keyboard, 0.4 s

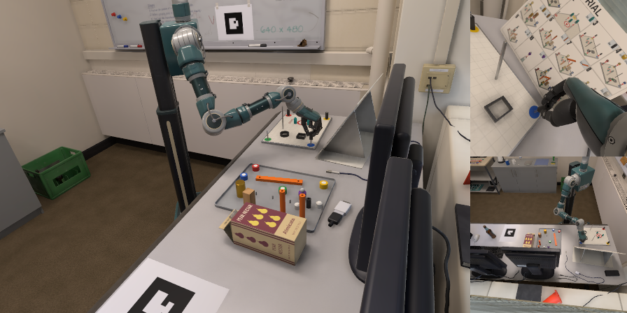R 279 609 1235, 3 100 -1, 100 -3 -9, 6, tips 16 35 125, 25 56 125, 7 56 125, -10 43 56, -22 42 51. Base. Camera 1420, -5 49 87, 99 10 0

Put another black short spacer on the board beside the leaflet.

> f23 x6
